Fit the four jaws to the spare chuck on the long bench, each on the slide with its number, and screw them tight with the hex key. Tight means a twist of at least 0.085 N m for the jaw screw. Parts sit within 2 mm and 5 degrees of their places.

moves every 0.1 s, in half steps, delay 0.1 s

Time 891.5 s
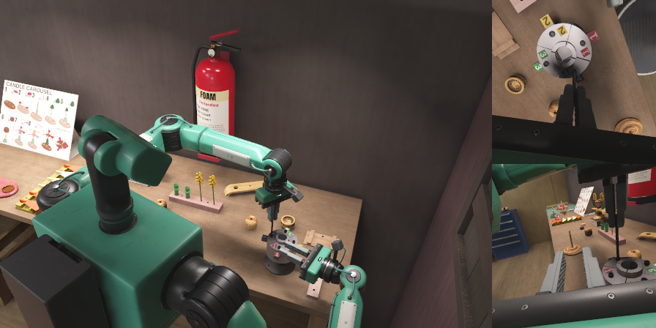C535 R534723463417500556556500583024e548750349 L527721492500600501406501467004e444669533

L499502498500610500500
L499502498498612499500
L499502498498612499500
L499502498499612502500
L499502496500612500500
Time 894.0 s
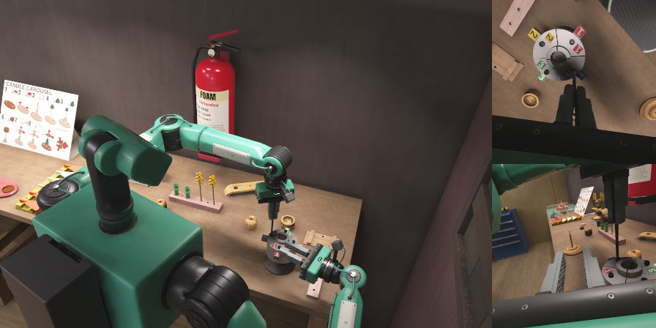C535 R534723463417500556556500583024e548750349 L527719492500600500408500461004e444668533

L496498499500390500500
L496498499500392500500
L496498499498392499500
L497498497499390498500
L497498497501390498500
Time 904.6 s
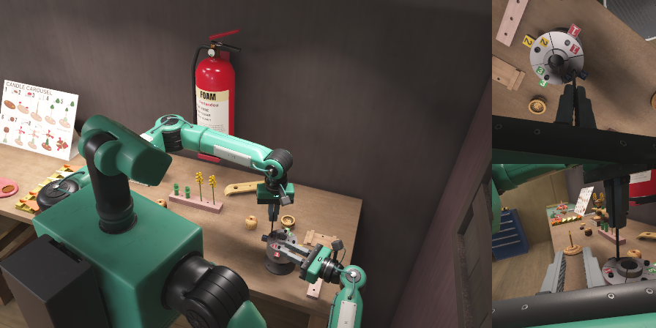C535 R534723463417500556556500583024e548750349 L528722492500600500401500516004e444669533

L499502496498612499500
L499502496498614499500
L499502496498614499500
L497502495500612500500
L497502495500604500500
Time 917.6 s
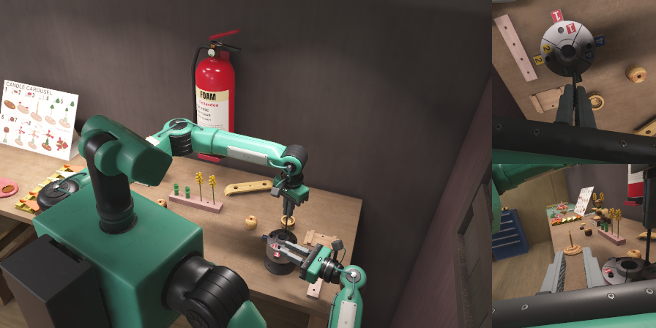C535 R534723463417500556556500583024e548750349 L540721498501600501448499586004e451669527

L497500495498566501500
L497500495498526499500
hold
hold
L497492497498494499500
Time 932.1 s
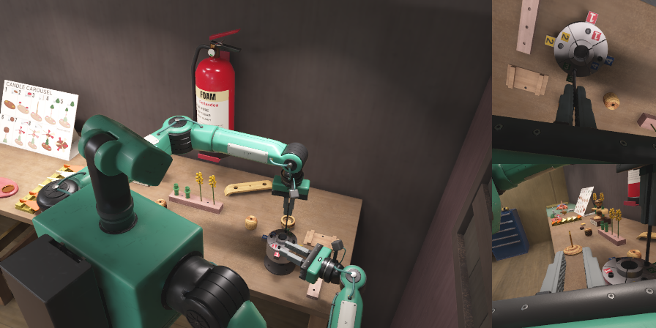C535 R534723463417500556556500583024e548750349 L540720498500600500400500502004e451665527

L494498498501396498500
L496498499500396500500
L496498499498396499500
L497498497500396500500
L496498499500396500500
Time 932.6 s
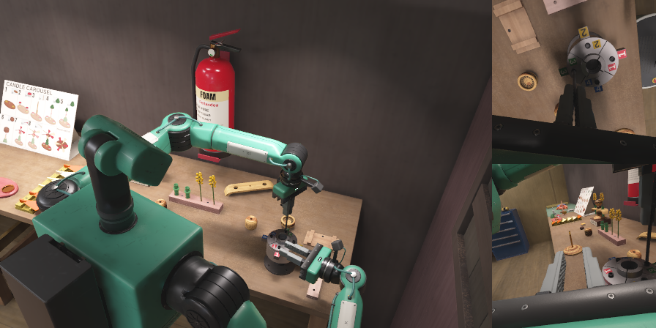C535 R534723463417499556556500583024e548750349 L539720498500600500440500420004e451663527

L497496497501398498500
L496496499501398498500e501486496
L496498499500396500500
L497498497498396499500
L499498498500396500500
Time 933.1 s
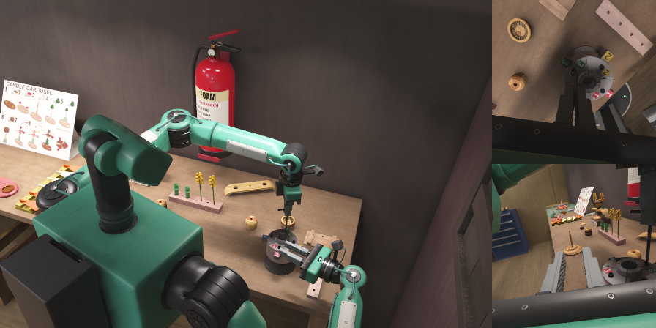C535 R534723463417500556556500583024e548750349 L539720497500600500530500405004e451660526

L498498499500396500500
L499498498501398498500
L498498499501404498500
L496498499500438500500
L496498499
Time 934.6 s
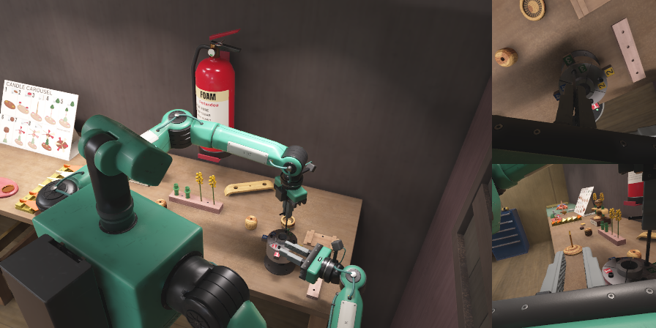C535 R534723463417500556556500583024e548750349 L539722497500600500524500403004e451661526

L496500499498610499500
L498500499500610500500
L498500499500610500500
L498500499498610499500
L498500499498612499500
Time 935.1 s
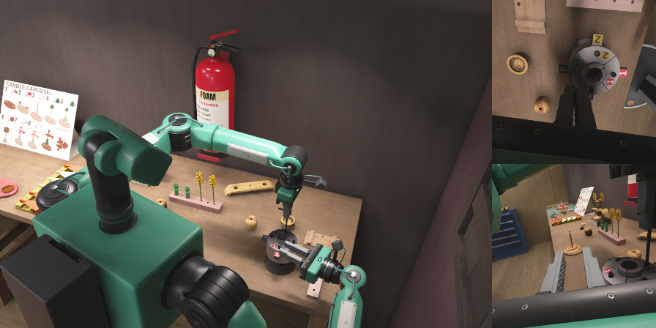C535 R534723463417500556556500583024e548750349 L539722497500600501439500421004e451664527

L498502499498612499500
L498502499498610499500
L498502499498610499500
L499502498500610500500
L501502498500610500500
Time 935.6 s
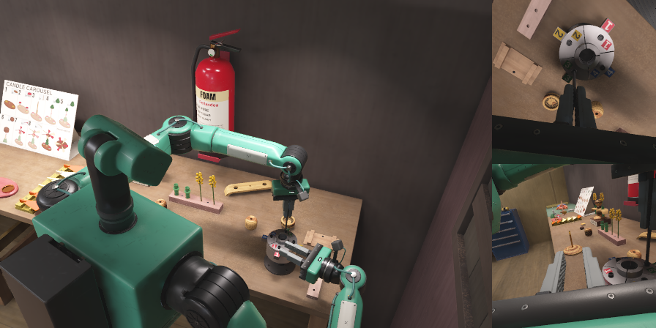C535 R534723463417500556556500583024e548750349 L540722498500600501400500510004e451667527

L501502498498610499500
L499502498498602499500
L499502498500566500500
L499502498500526500500
hold
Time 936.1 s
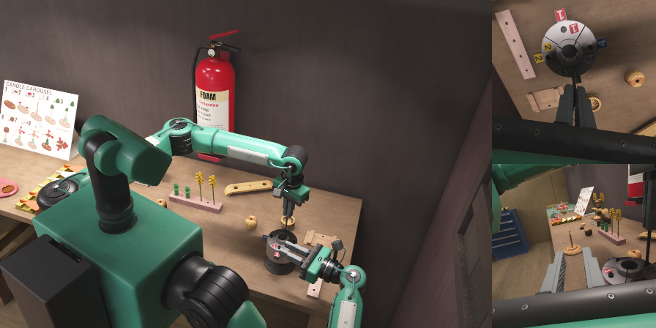C535 R534723463417500556556500583024e548750349 L540722498500600500429499570004e452668527

hold
L496502499498490499500
L496500499498478499500
L496490499501482498500
L497478497501488498500
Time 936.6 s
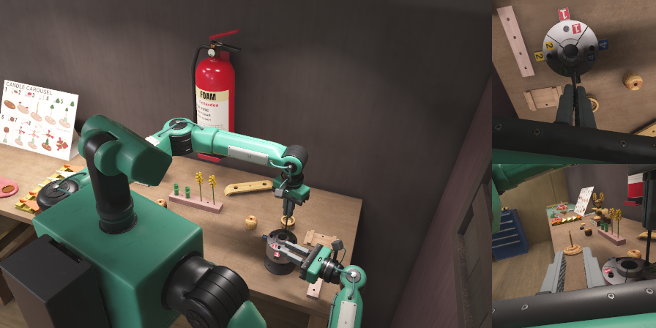C535 R534723463417500556556500583024e548750349 L540721498500600500422500563004e451668527

L499474498498470499500
L499480498498446499500e502480494
L499484496500424500500e504482493
L500484492500408500500
L501486488500400500500
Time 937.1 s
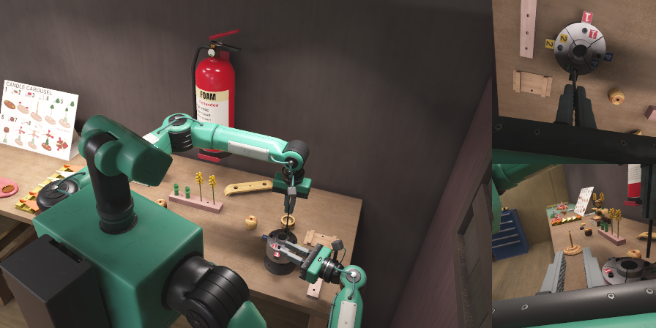C535 R534723463417500556556500583024e548750349 L541716497500600500401500514004e452663526

L502488486500400500500
L502488486501400498500
L501490488501398498500
L501492488500398500500
L502494486498398499500
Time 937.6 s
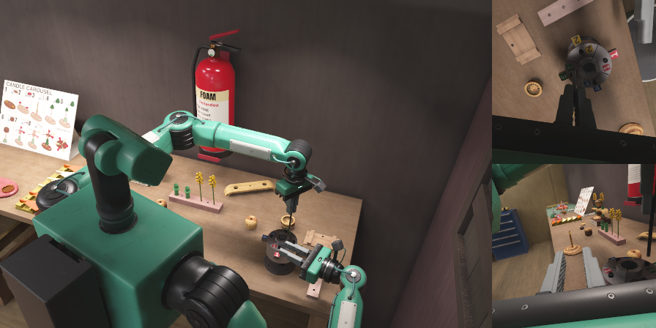C535 R534723463417500556556500583024e548750349 L542714493500600500430500429004e453660523

L502494484501400498500
L502494486500400500500
L502496486500400500500e511484484
L504496487500398500500e509482484
L504496485501398498500
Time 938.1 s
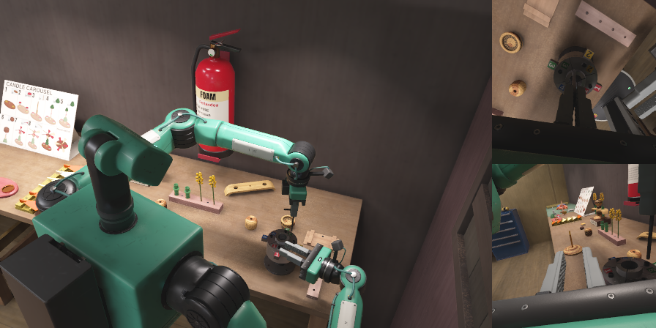C535 R534723463417499556556500583024e548750349 L543713490500600500515500401004e455656520

L502498484499398498500
L502498484498400499500
L502500484500402500500
L502502484500414500500
L501504488500432500500
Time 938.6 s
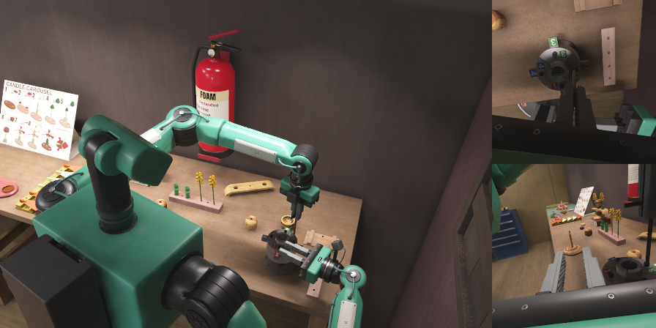C535 R534723463417500556556500583024e548750349 L545714485500600500586500449004e457652517

L500502494500460500500
hold
hold
hold
L496512501500488500500
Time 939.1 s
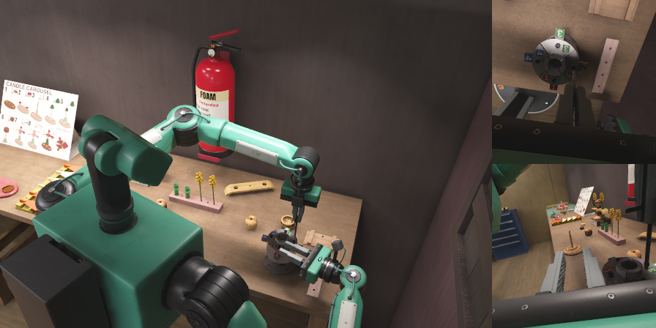C535 R534723463417500556556500583024e548750349 L545715485500600500594500465004e458652516

L494526500500478500500
L496532499500482500500
L496526499501500498500
L496514499500544500500
L496504501500584500500
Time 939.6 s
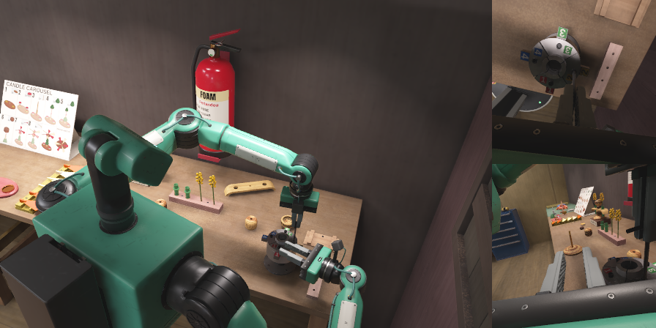C535 R534723463417500556556500583024e548750349 L545721485500600500593500463004e458655517

L496500501500604500500
L496500501500608500500
L496500501500610500500
L496500501500608500500
L496500501500608500500
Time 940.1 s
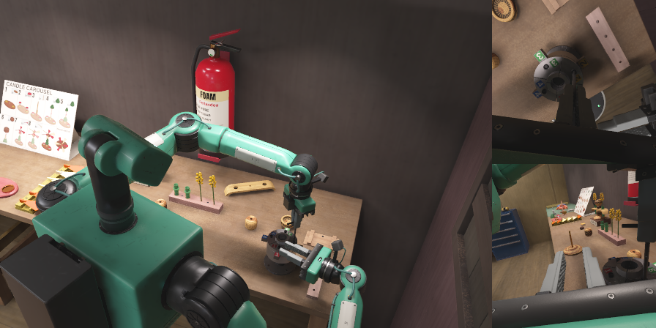C535 R534723463417500556556500583024e548750349 L545721485500600500522500403004e458659519

L496500499500608500500
L496500499500610500500
L498500499500610500500
L498500499500608500500
L498500499500608500500
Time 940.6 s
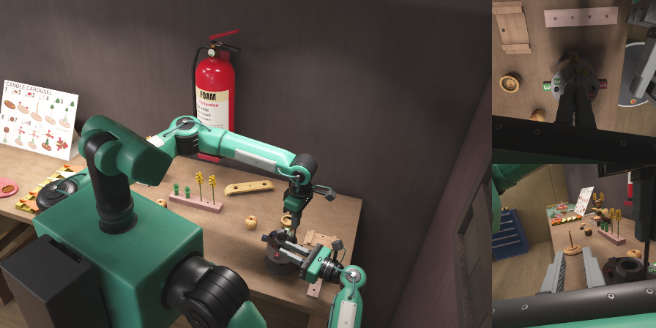C535 R534723463417500556556500583024e548750349 L545721485500600500430500428004e458663519

L498500499500608500500
L498500499500608500500
L498500499500610500500
L498500499500610500500
L498500499500608500500
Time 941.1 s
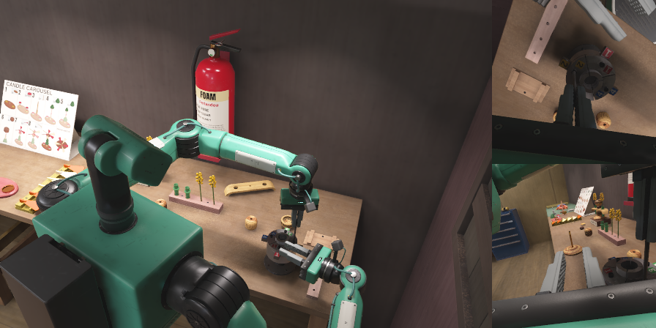C535 R534723463417500556556500583024e548750349 L545721486500600500402500519004e458666520

L499500498500608500500
L499500498500608500500
L499500498500610500500
L499500498500610500500
L499500498502602501500
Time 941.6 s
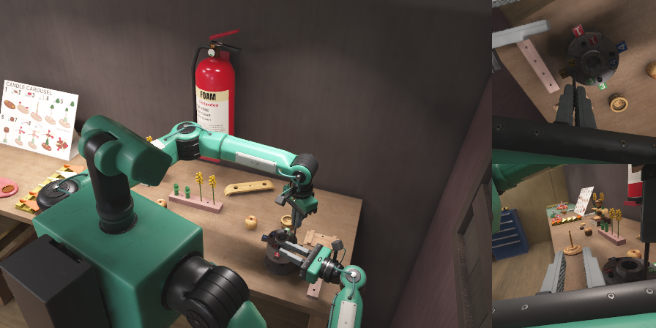C535 R534723463417500556556500583024e548750349 L546721486500600500463500593004e459668520

L497500497500564500500
L496500499500524500500
hold
hold
L498492499500494500500
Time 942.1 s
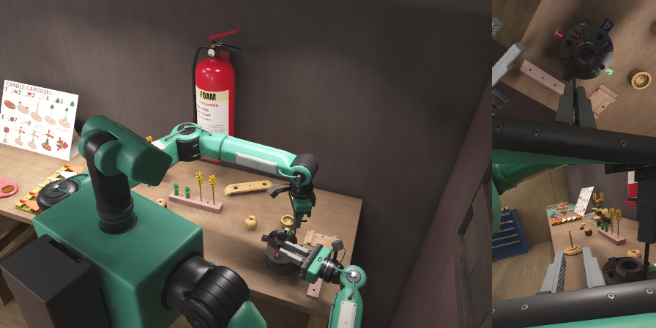C535 R534723463417500556556500583024e548750349 L546721485500600500491500600004e459668520

L498484499500482500500
L496484499500446500500
L496492499501412498500
L496496501501394498500
L496498501500390500500
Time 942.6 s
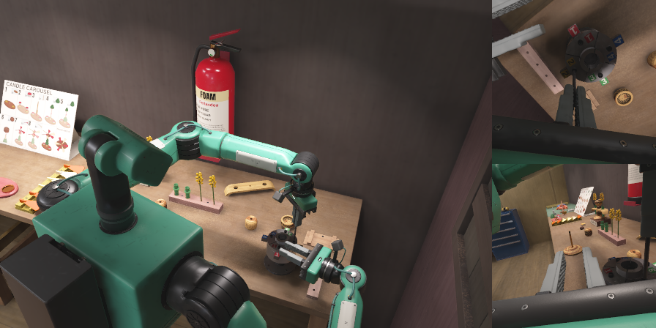C535 R534723463417500556556500583024e548750349 L546719485500600500438500579004e459666519

L496498501498390499500
L496498499498392499500e499486498
L494496500500392500500
L494496498500390500500
L496498499501390498500
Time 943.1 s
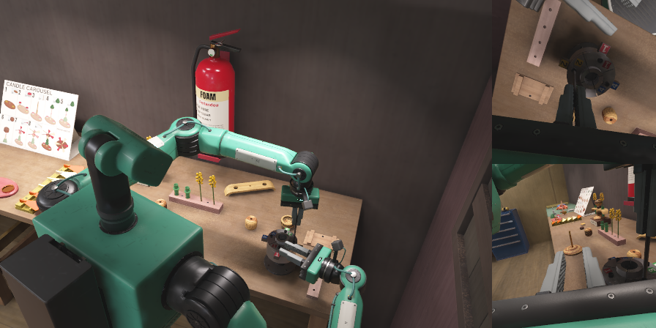C535 R534723463417499556556500583024e548750349 L545719485500600500400500490004e458663519

L496498499501390498500
L494498498500390500500
L494498498498390499500
L497498497499390498500
L496498499501392498500
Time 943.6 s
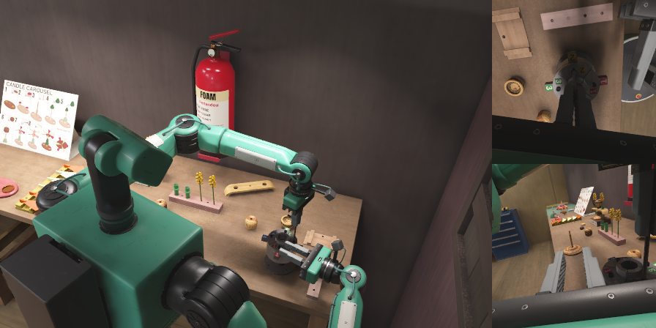C535 R534723463417500556556500583024e548750349 L545719485500600500456500410004e458660519

L496498499500392500500
L497498497500390500500
L499498498500390500500
L498498499500390500500
L498498499498390499500
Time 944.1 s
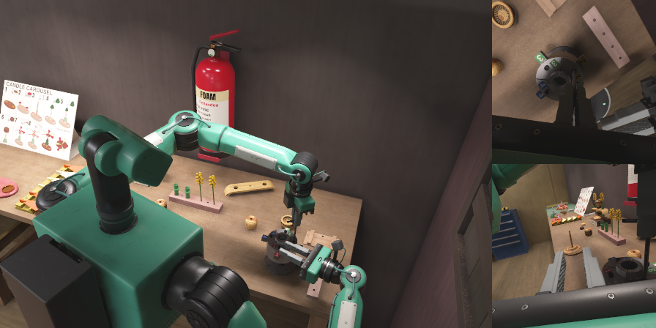C535 R534723463417499556556500583024e548750349 L545719485500600500552500414004e458657518

L498498499500390500500
L496498499500392500500
L499496498501392498500
L498496499501390498500
L498498499500390500500
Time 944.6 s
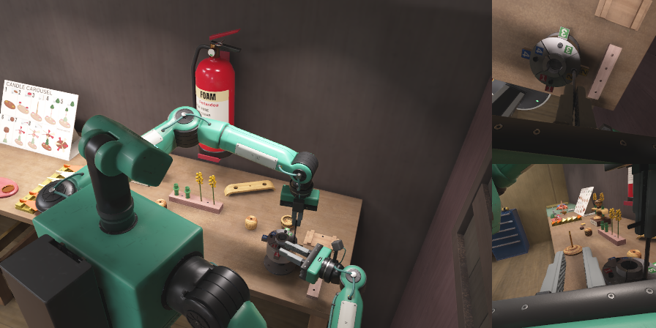C535 R534723463417499556556500583024e548750349 L545719485500600500600500498004e458652516

L498498501498390499500
L498498501498398499500e504478487
L498496501500436500500
L496496499500476500500
hold
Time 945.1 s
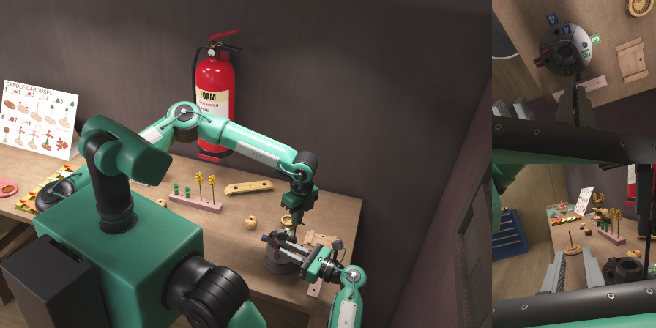C535 R534723463417499556556500583024e548750349 L546719485500600500578500562004e458647514

hold
L498508499
L499514498502508501500
L497512497502546501500
L496504499500586500500
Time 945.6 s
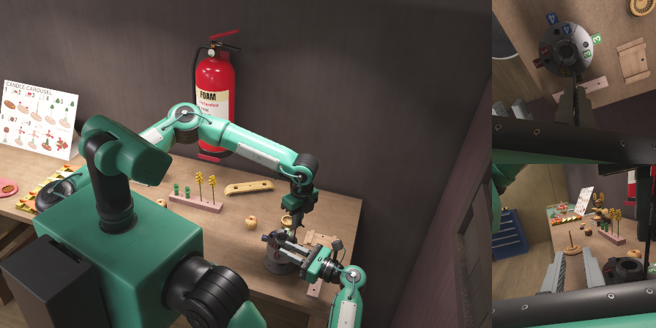C535 R534723463417499556556500583024e548750349 L546721485500600500586500551004e459649514

L496500499500606500500
L496500499500612500500
L496500499500612500500
L496500499500612500500
L496500499500612500500
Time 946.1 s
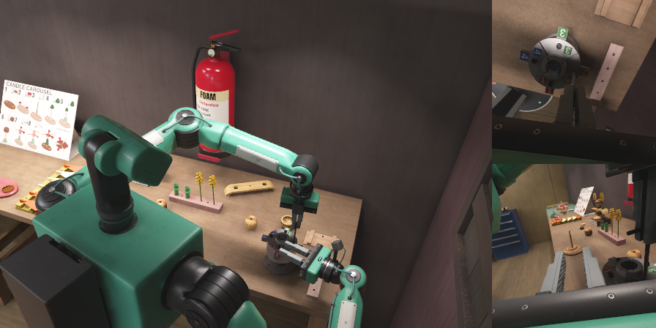C535 R534723463417500556556500583024e548750349 L545721485500600501590501456004e459655516

L496500499498610499500
L496500499498610499500
L496500499498612499500
L496500499500612500500
L496500499500612500500
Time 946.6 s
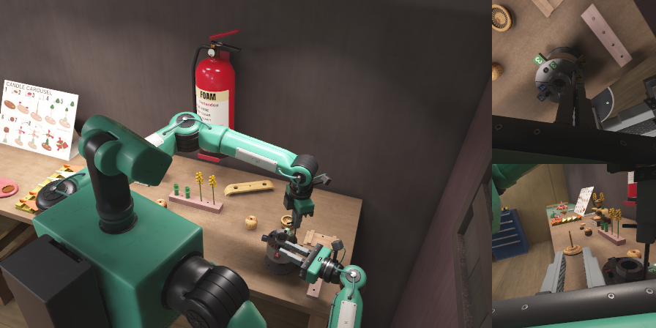C535 R534723463417500556556500583024e548750349 L545721485499600501510501400004e458659518

L498500499498612499500
L498500501498612499500
L498500499498612499500
L498500499498610499500
L499500498500610500500
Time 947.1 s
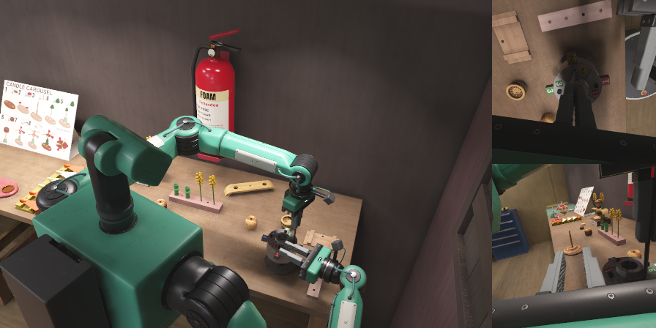C535 R534723463417500556556500583024e548750349 L545721485500600500420500440004e458663519

L501500498500612500500
L501502498500612500500
L501502498498610499500
L499502498498610499500
L499502498498612499500
